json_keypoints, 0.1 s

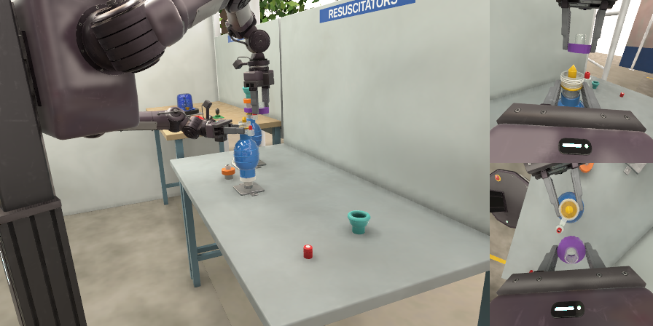R 594 -16 1014, 0 0 -100, 98 22 0, 52. L 579 54 941, 37 -93 0, -93 -37 0, 39. Base. Camera -222 -836 1172, 64 72 -28, 73 -68 -6
{"right": {"points": [594.3, -15.7, 1134.2, 559.0, -24.0, 1014.3, 628.9, -8.4, 1014.1]}, "left": {"points": [534.5, 165.2, 941.1, 551.4, 42.8, 941.5, 606.4, 64.7, 941.4]}, "base": [0.0, 0.0, 0.000]}

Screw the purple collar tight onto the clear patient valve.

{"right": {"points": [587.2, 19.4, 1133.6, 555.0, 9.7, 1013.6, 619.5, 28.0, 1013.5]}, "left": {"points": [534.5, 166.3, 941.6, 555.9, 45.7, 941.6, 602.0, 64.1, 941.5]}}
